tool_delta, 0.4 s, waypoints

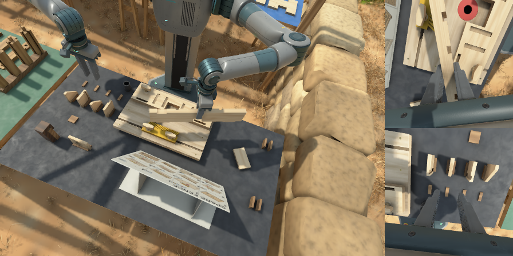R -350 749 645, 0 100 1, -94 0 34, 38. L 126 764 489, 0 100 -1, -8 1 100, 21. Base. Camera 1748, 11 87 48, 99 -13 0

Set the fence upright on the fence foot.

R500501500 L612580506499500546480 B500500500
